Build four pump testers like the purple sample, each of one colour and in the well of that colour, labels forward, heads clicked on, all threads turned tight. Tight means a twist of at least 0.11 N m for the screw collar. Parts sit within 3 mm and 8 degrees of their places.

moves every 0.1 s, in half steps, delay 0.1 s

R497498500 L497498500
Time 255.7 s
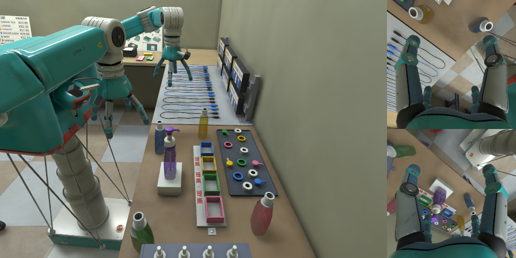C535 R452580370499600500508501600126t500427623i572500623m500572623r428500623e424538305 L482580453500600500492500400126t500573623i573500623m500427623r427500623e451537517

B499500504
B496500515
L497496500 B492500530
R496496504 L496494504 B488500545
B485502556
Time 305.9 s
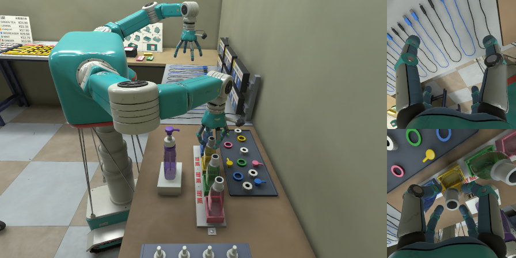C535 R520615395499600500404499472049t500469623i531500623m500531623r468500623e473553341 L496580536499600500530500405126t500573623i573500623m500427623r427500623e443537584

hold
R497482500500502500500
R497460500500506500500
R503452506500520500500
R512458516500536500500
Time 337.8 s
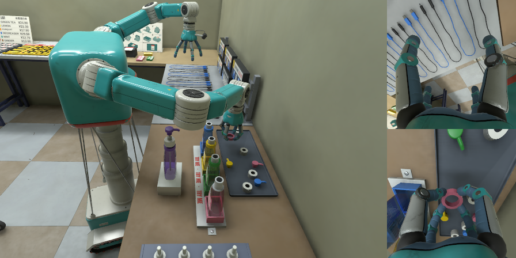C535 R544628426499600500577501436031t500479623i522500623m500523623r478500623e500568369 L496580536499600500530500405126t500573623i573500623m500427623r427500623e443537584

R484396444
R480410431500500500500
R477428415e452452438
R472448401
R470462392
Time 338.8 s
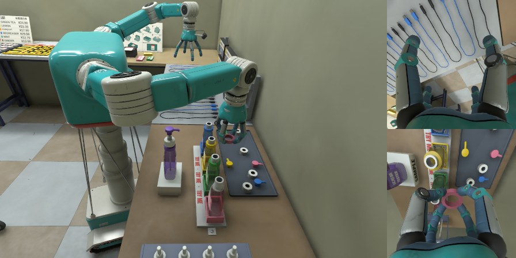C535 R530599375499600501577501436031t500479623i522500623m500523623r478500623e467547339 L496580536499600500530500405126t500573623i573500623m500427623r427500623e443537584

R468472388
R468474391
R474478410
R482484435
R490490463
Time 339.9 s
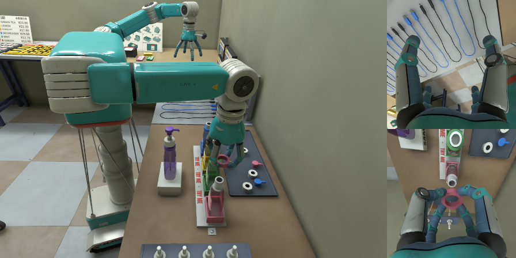C535 R522594348500600501577501436031t500479623i522500623m500523623r478500623e451540335 L496580536499600500530500405126t500573623i573500623m500427623r427500623e443537584

R499566501
R499566501
R497556500
R499544499
R499536499
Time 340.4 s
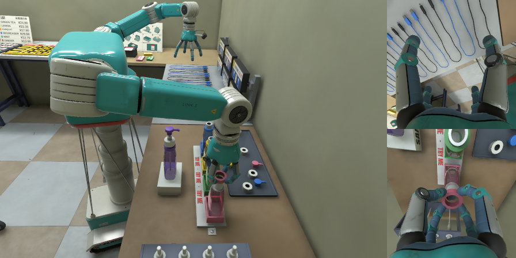C535 R522610348500600501577501436031t500479623i522500623m500523622r478500623e453542335 L496580537499600500530500405126t500573623i573500623m500427623r427500623e443537584

R499534499
R500518500
hold
hold
hold
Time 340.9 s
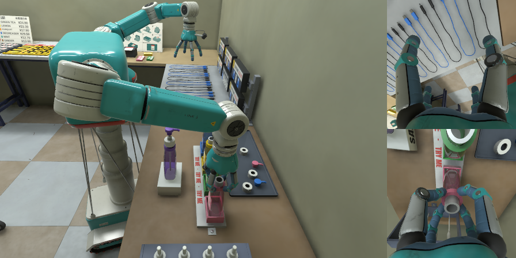C535 R522617348499600501577501436031t500479623i522500623m500523623r478500623e454543335 L496580536499600500530500405126t500573623i573500623m500427623r427500623e443537584

Rt500513494i482500492m499481492r518500492
Rt500501500i498500500m500498500r502500500
Rt500499500i501500500m500501500r499500500
Rt500498500i502500500m500502500r498500500
Rt500497499i503500499m500503499r497500499
Rt500493499i506500499m500506499r493500499
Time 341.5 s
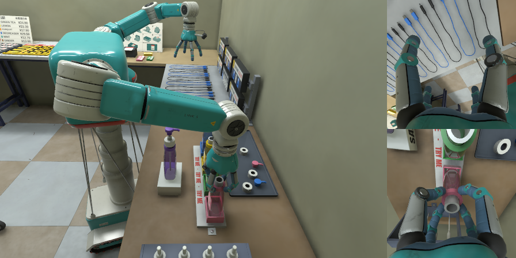C535 R522617348499600501577501436036t500476623i525500623m500526623r476500623e454543335 L496580536499600500530500405126t500573623i573500623m500427623r427500623e443537584

Rt500493500i506500500m500506500
R497498500m500504500r495500500
hold
hold
R500484500500496500500
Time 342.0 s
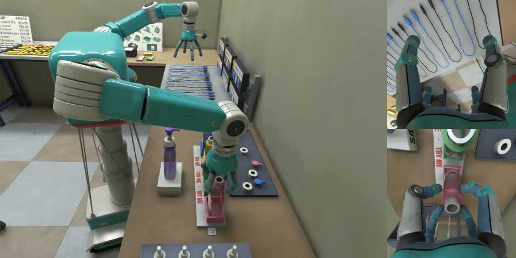C535 R522617348499600501577501436049t500469623i531500623m500531623r469500623e454543335 L496580536499600500530500405126t500573623i573500623m500427623r427500623e443537584

R500458500500490500500
R499444493500480500500
R495448480500464500500
R489460456501444499500
R482470421500424500500
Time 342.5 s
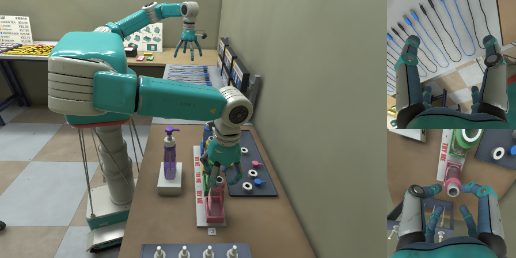C535 R521605344500600501592501460049t500469623i531500623m500531623r469500623e450540334 L496580537499600500530500405126t500573623i573500623m500427623r427500623e443537584

R478476398500410500500
R477480394500406500500
R478482396499406499500e487504495
R478484398499406499500
R479484400499408501500
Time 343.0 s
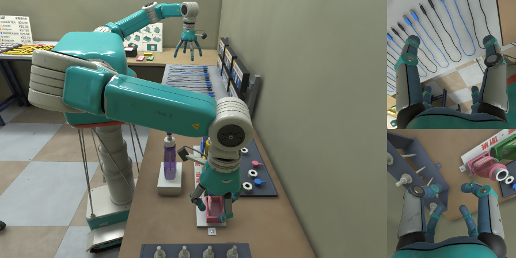C535 R515601316500600502590499543049t500469623i531500623m500531623r469500623e446539334 L496580536499600500530500405126t500573623i573500623m500427623r427500623e443537584

R480486413499422501500
R486490437499440499500
R492492461499464499500
hold
hold
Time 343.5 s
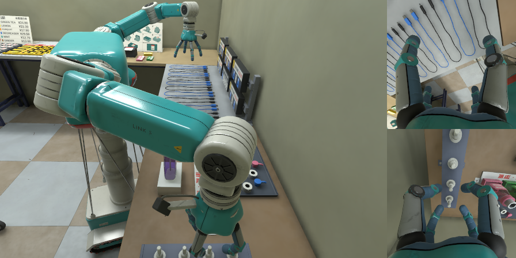C535 R512598301500600502561499579049t500469623i531500623m500531623r469500623e448541334 L496580536499600500530500405126t500573623i573500623m500427623r427500623e443537584

hold
R499522501t500502500i498500500m500499500r501500500
R499544501500498500500t500510500i490500500m500491500r509500500
R500550500t500503499i495500499m500496499r504500499
R500546500500500500500t500510496i484500494m500485495r515500495
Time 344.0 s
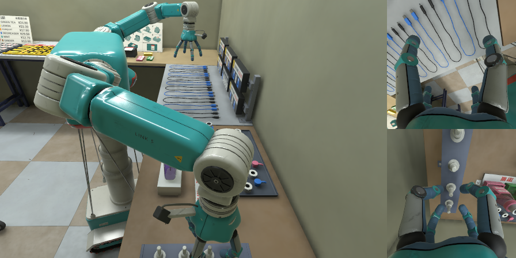C535 R513606301500600501561499579038t500475623i525500623m500527623r474500623e449542333 L496580536499600500530500405126t500573623i573500623m500427623r427500623e443537584

R499540499t500504500i495500500m500496500r504500500
R499532499t500502501
R500516500t500500502m500500503r499500503
R499504501t500506498i491500497m500491497r509500497
R497498500t500501500i501500500m500499500r501500500
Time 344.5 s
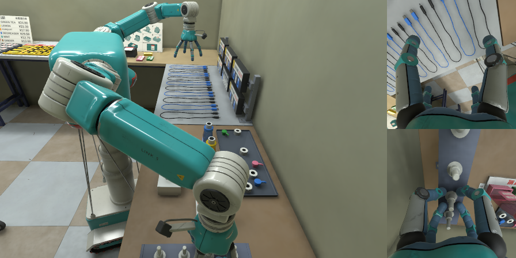C535 R513614301500600501561499579027t500480622i519500623m500520623r480500622e451543333 L496580536499600500530500405126t500573623i573500623m500427623r427500623e443537584

Ri502500501
hold
Ri502500501r498500501
Rt500504501i495500500m500497501r503500501
hold
Rt500505500i495500500m500495500r505500500
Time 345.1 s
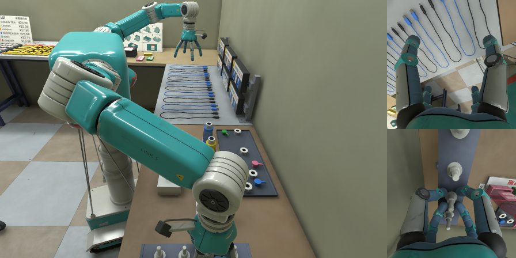C535 R512614301500600501561499579025t500482623i518500623m500520623r481500623e451543333 L496580536499600500530500405126t500573623i573500623m500427623r427500623e443537584

Rt500506500i495500500m500494500r506500500
Rt500506500i495500500m500494500r505500500
Rt500505500i494500500m500495500r505500500
Rt500506500i494500500m500494500r506500500
Rt500502499i498500499m500497499r503500499
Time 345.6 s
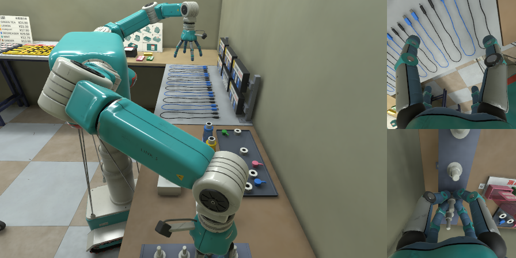C535 R512614301500600501561499579012t500488624i512500624m500514624r486500624e450543333 L496580536499600500530500405126t500573623i573500623m500427623r427500623e443537584

Rt500511494i485500491m500484491r516500491
Rt500519486i473500480m500472480r527500480
Rt500524482i467500472m500466472r534500472
hold
R500482500
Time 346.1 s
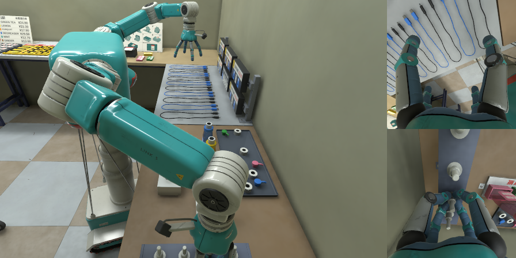C535 R512613301500600501561499579010t500490623i512500624m500513624r487500624e450543333 L496580536499600500530500405126t500573623i573500623m500427623r427500623e443537584

R499454501
R497420500
R497394500
R497384500
R499384499
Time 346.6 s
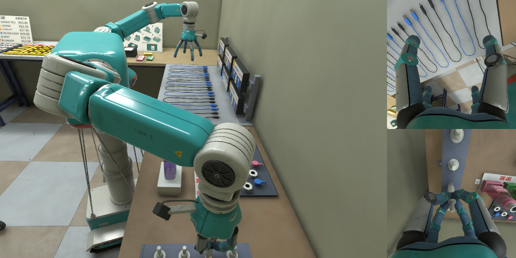C535 R512595301500600501561499579010t500490623i512500624m500513624r487500624e448540334 L496580536499600500530500405126t500573623i573500623m500427623r427500623e443537584

R497402503
R498430510
R501454531
R506470565
R507478594
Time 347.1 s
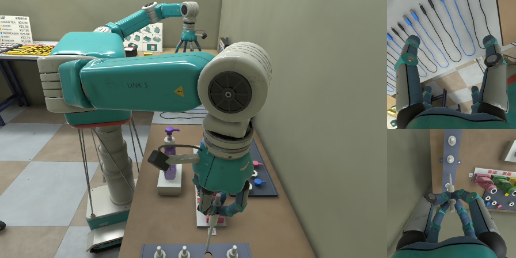C535 R513575306500600501561499579010t500490623i512500624m500513624r487500624e448539334 L496580536499600500530501405126t500573623i573500623m500427623r427500623e443537584

R509482611
R509486616
R507488618
R509490619
R510492618
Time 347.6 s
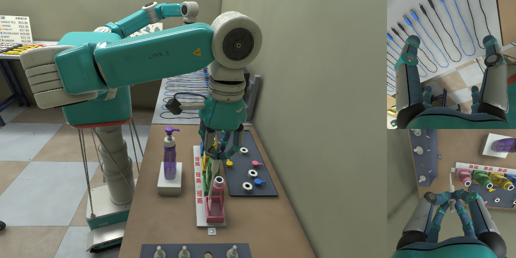C535 R515571337500600500561500580010t500490623i512500624m500513624r487500624e446537335 L496580536499600500530501405126t500573623i573500623m500427623r427500623e443537584

R510494618
R509496619
R509496619
R507496618e564514520
R508498615
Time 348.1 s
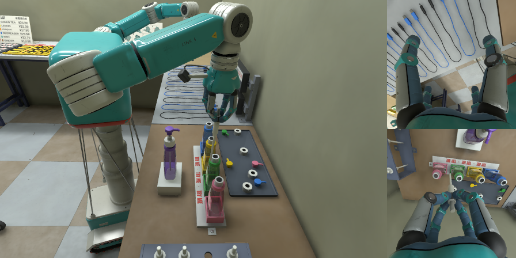C535 R518570369499600500561501580010t500490623i512500624m500513624r487500624e460541338 L496580536499600500530501405126t500573623i573500623m500427623r427500623e443537584

R508498612
R507500594
R504500564
R500498535
hold
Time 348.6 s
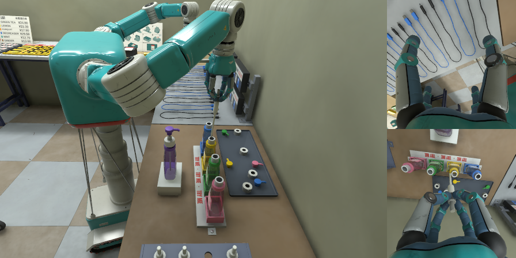C535 R520570394499600499561501580010t500490623i512500624m500513624r487500624e475544345 L496580537499600500530500405126t500573623i573500623m500427623r427500623e443537584

hold
hold
hold
R501510504
R505524509
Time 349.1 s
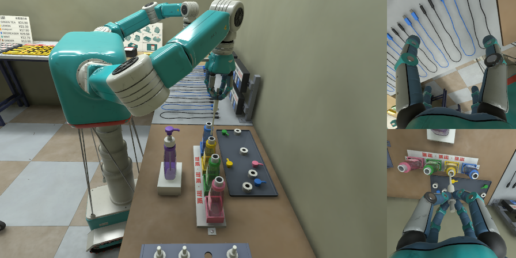C535 R520571394500600500561500579010t500490623i512500624m500513624r487500624e475544345 L496580536499600500530500405126t500573623i573500623m500427623r427500623e443537584

R504530504
R500534500
R497550497
R494566497
R496574496
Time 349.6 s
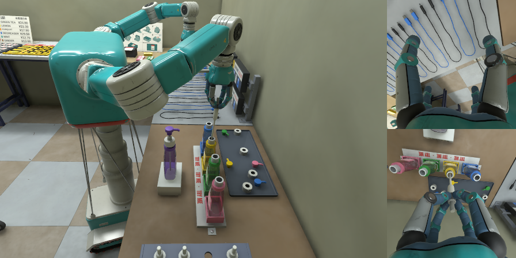C535 R521583395499600500561501579010t500490623i512500624m500513624r487500624e474547343 L496580536499600500530500405126t500573623i573500623m500427623r427500623e443537584

R496574496
R496564496
R496550498
R496544498
R497540497
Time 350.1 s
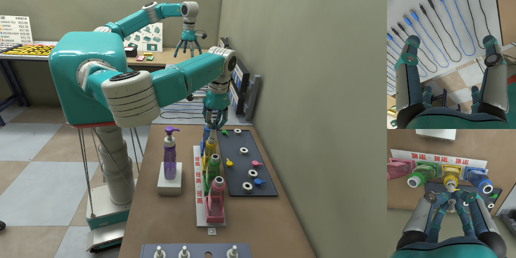C535 R520601395499600500561500579010t500490623i512500624m500513624r487500624e472550341 L496580536499600500530500405126t500573623i573500623m500427623r427500623e443537584

R497536497
R496534498
R497520500
hold
hold
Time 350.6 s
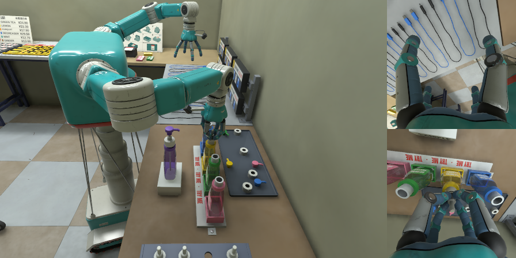C535 R520609394500600500561500579010t500490623i512500624m500513624r487500624e472551341 L496580537499600500530500405126t500573623i573500623m500427623r427500623e443537584

Ri467500473r533500473
Rt500515489i475500481m500474481r525500481
Rt500501496i494500493m500492493r508500493
Rt500490500i508500499m500506499r494500499
Rt500488501i510500500m500508499r492500500
Rt500488502i511500502m500510501r491500501
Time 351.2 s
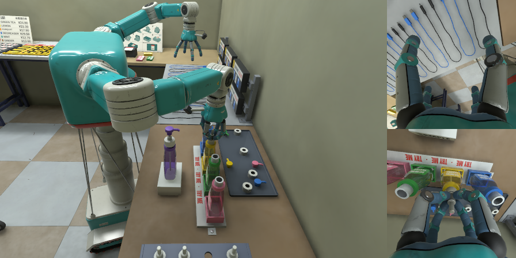C535 R520609394499600500561500579021t500483622i516500622m500516622r483500622e472551341 L496580536499600500530500405126t500573623i573500623m500427623r427500623e443537584

Rt500495501i506500501m500506501r495500501
Rt500499500i502500500m500502500
R499492499t500501500i499500500
R499468499i499500500
R499444499t500501500e498482504
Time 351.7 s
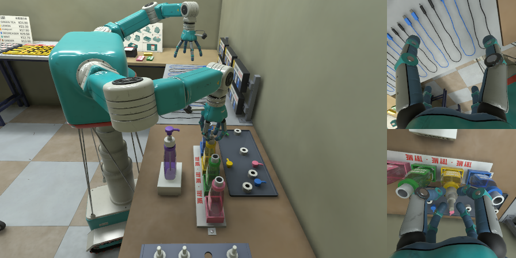C535 R520606394499600500561500579030t500478623i522500623m500521623r478500623e472551341 L496580536499600500530500405126t500573623i573500623m500427623r427500623e443537584

R497442494500502500500e493478501
R495452480500504500500
R488470446500506500500
R481486414500508500500
R477494394500510500500
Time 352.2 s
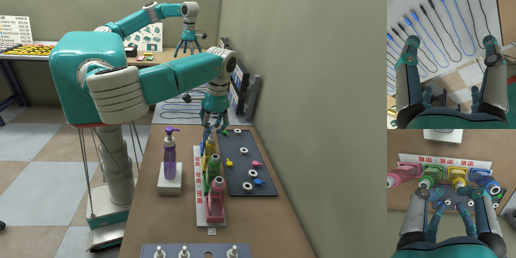C535 R518596383499600500564500577030t500479623i521500623m500521623r478500623e462544337 L496580537499600500530500405126t500573623i573500623m500427623r427500623e443537584

R476498384500510500500
R476500381500508500500
R474500383500508500500
R474500383500510500500
R473500381499510499500e450486499
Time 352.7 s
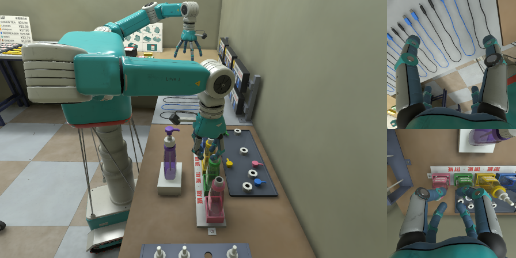C535 R511597352499600501571500570030t500479623i521500623m500521623r478500623e441535335 L496580536499600500530500405126t500573623i573500623m500427623r427500623e443537584

R473502381497510500500
R474502383499510501500
R474500383500510500500
R474500383500508500500
R475500387499508501500
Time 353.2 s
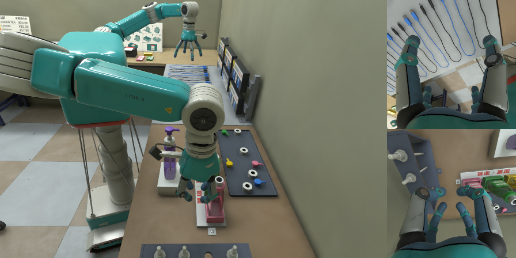C535 R504598319500600502577499564030t500479623i521500623m500521623r478500623e435533335 L496580536499600500530500405126t500573623i573500623m500427623r427500623e443537584

R477502394499508501500
R482500419499508499500
R488498448
R493498474
hold
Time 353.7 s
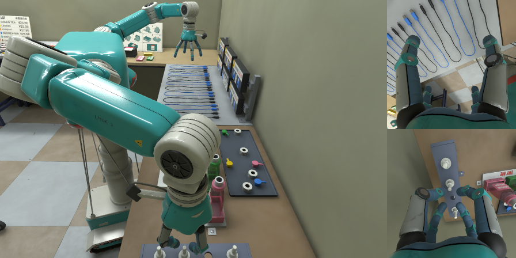C535 R500598301500600501580499560030t500479623i521500623m500521623r478500623e437535334 L496580536499600500530500405126t500573623i573500623m500427623r427500623e443537584

hold
hold
R499522501
R499546501
R500552500
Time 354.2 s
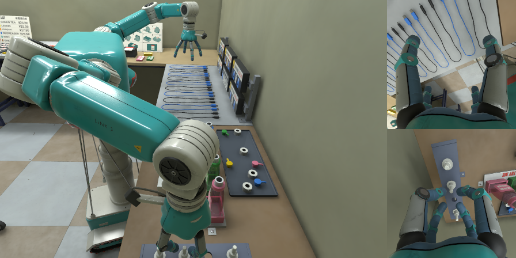C535 R500603301500600501580499559030t500479623i521500623m500521623r478500623e438536334 L496580536499600500530500405126t500573623i573500623m500427623r427500623e443537584

R499546499
R499540501
R499532501
R499516499
R499504499
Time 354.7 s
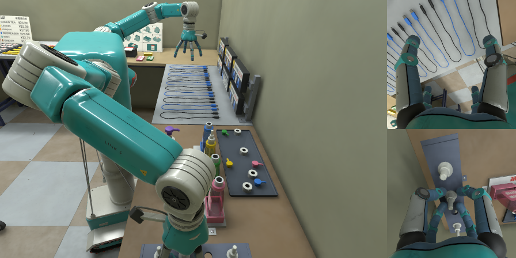C535 R500614301500600501580499559030t500479623i521500623m500521623r478500623e440537333 L496580536499600500530500405126t500573623i573500623m500427623r427500623e443537584

hold
hold
Rt500504500i496500500m500497500r505500500
Rt500505500i495500500m500496500
Rt500505500i495500500m500496500r506500500
Rt500505500i495500500m500496500r506500500
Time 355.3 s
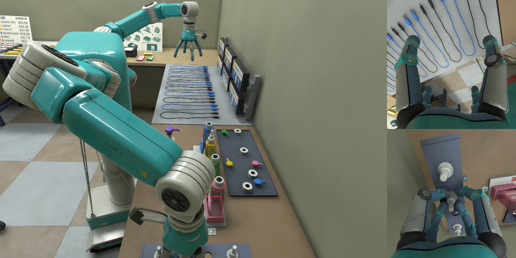C535 R500614301500600501580499559022t500483623i517500623m500518623r483500623e440537333 L496580536499600500530500405126t500573623i573500623m500427623r427500623e443537584

Rt500505500i495500500m500496500r506500500
Rt500505500i495500500m500496500r506500500
Rt500505500i495500500m500495500r506500499
Rt500501500i494500500m500495500r501500499
Rt500500499i499500499m500495500
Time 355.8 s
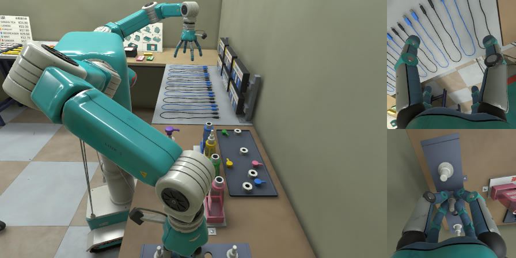C535 R500614301500600501580499559012t500488624i513500624m500513623r487500624e440537333 L496580536499600500530500405126t500573623i573500623m500427623r427500623e443537584

Rt500507496i491500495m500493496r510500495
Rt500516491i480500487m500482488r523500487
Rt500519489i474500482m500476483r528500482
R500492500i473500482r529500481
R499466499t500519488i472500481r529500480
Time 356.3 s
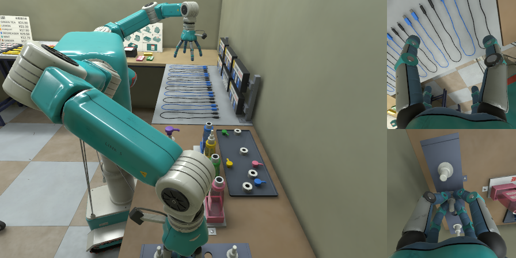C535 R500613301500600501580499559009t500489623i512500624m500511622r487500624e440537333 L496580536499600500530500405126t500573623i573500623m500427623r427500623e443537584

R497432500i472500480m500477484r530500479
R497402500500502500500i471500479m500476483r530500478
R497384500t500520488r531500478
R497380500t500520487i470500478m500475482r532500477
R497388503t500522485i467500475m500473480r534500474
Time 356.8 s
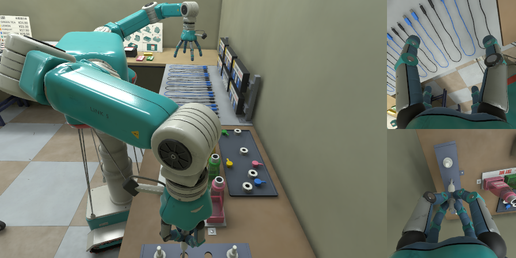C535 R500587301500600501581499559009t500489623i512500624m500511622r487500624e436534335 L496580536499600500530501405126t500573623i573500623m500427623r427500623e443537584

R502416511t500524483i465500472m500471477r536500471
R507446526r536500470
R519468559
R527478592
R533484611
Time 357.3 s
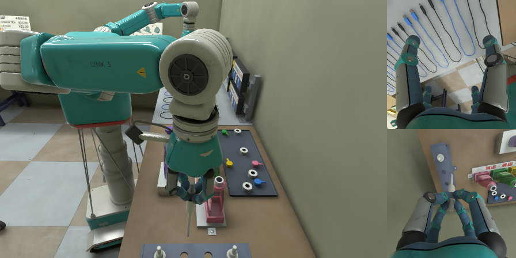C535 R504573313500600500581500559008t500489623i512500624m500511622r487500624e436532336 L496580536499600500530501405126t500573623i573500623m500427623r427500623e443537584

R536486616
R536488619
R536490619
R536490619
R536492619
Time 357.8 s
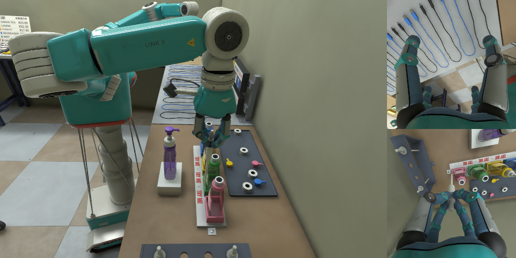C535 R514570346500600500580501559008t500489623i512500624m500511622r487500624e445534335 L496580536499600500530500405126t500573623i573500623m500427623r427500623e443537584

R534496618
R532498609501500501500m500472479
R523498582
R515500554
R504498526e517504506
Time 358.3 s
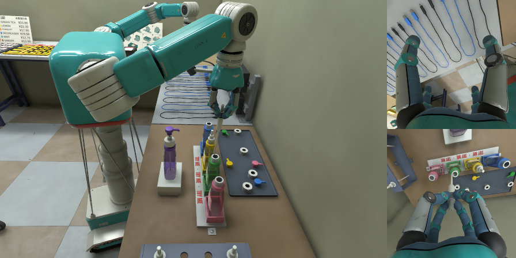C535 R521570371499600499580501560008t500489623i512500624m500511622r487500624e463544338 L496580537499600500530500405126t500573623i573500623m500427623r427500623e443537584

hold
R499498499
hold
hold
hold
